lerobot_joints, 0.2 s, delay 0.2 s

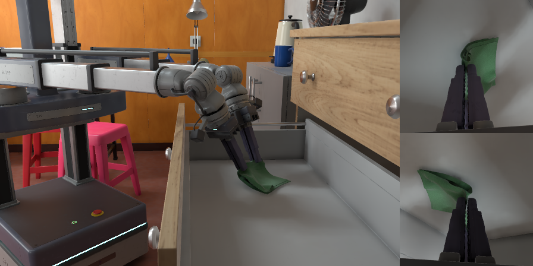R joints -12 184 192 22 -73 -79, 857 98 612, 20 42 -88, -98 8 -19, 3. L joints 1 142 152 5 -62 -91, 855 165 612, 46 -7 -88, 89 4 46, 3. Torso joints 334. Camera 1357 -587 922, -66 70 -26, 73 68 0
{"right_j1.pos": -12.5, "right_j2.pos": 184.4, "right_j3.pos": 192.1, "right_j4.pos": 22.5, "right_j5.pos": -73.2, "right_j6.pos": -78.7, "right_grip.pos": 4, "left_j1.pos": 1.0, "left_j2.pos": 141.8, "left_j3.pos": 152.2, "left_j4.pos": 5.1, "left_j5.pos": -62.4, "left_j6.pos": -91.1, "left_grip.pos": 4, "t1.pos": 334.0}

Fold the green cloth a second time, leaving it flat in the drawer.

{"right_j1.pos": -15.9, "right_j2.pos": 193.2, "right_j3.pos": 200.9, "right_j4.pos": 10.8, "right_j5.pos": -80.4, "right_j6.pos": -72.9, "right_grip.pos": 5, "left_j1.pos": 2.7, "left_j2.pos": 167.7, "left_j3.pos": 177.9, "left_j4.pos": 9.9, "left_j5.pos": -79.6, "left_j6.pos": -94.3, "left_grip.pos": 5, "t1.pos": 334.6}
